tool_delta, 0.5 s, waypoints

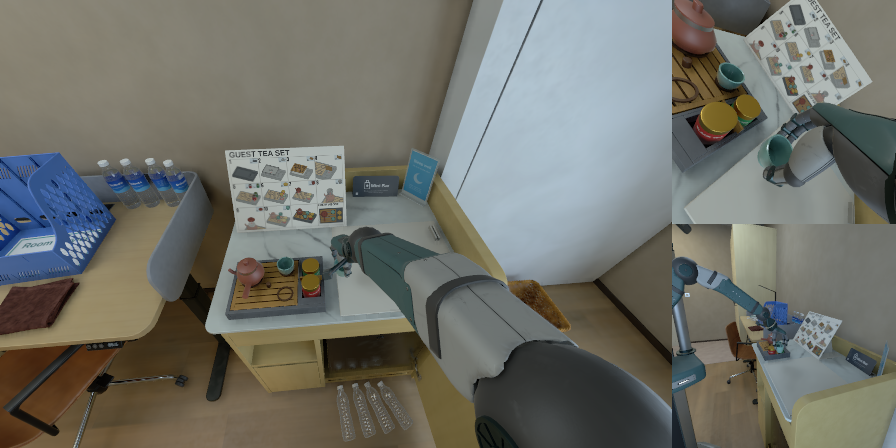R 19 579 423, 7 100 3, -35 0 94, 44, tips 15 16 124, 24 76 125, 7 75 125. Base. Head 60 45. Camera 695, 0 70 71, 100 0 0

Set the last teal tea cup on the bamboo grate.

R645512478498501474485t501514498i499493499m500493498 B500500500 E499500
